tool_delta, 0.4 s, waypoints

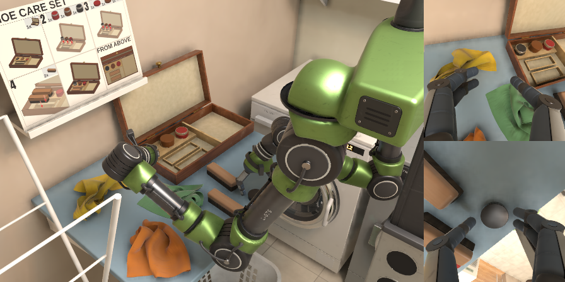R 138 905 976, 0 100 0, 99 0 12, 65, tips 0 -42 146, 12 40 147, -12 41 146. L -236 774 961, -34 67 66, 88 -3 48, 55, tips 0 37 145, 12 -36 147, -12 -35 146. Base. Camera 1815, 0 59 81, 100 1 0

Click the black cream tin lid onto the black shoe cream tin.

R501500511500500500501t500500500i500500500 L500500500500500500499t500500500i500500500m500500500 B500500500
